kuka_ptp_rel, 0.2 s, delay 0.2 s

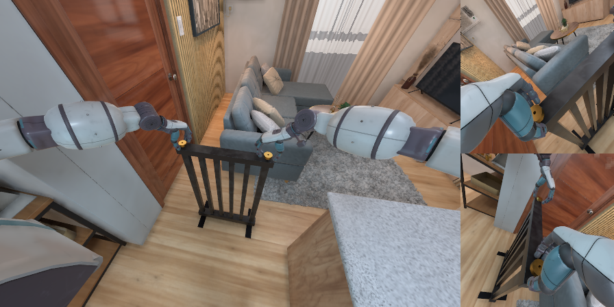R joints 107 30 -104 87 109 -42 -37, 733 31 909, -1 -1 -100, 13 99 -1, 50, tips 22 23 153, 30 93 155, 5 94 154. L joints 77 79 -72 107 61 -43 30, 668 471 908, -1 0 -100, -99 12 1, 51, tips 21 -22 153, 30 -93 154, 6 -94 155. Torso joints 491. Base. Head 20 46. Camera 184 27 1457, 65 24 -72, 34 -94 0

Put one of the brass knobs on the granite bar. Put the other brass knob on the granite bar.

R: PTP_REL {A1 3.09, A2 -0.38, A3 -4.36, A4 3.32, A5 -13.40, A6 3.39, A7 22.46}
R: GRIP(50.6)
L: PTP_REL {A1 -0.11, A2 -0.94, A3 1.05, A4 -3.48, A5 13.01, A6 -1.48, A7 -20.71}
L: GRIP(50.5)
